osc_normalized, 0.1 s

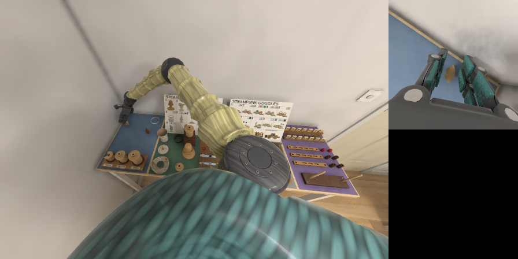R 992 -242 68, 32 48 -82, 80 -60 -4, 33. Base. Camera 98 -59 849, 38 -47 -79, -78 -63 0

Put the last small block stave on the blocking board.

[0.000, 0.000, 0.000, -0.005, -0.004, 0.000, 0.80, 0.000, 0.000, 0.000]
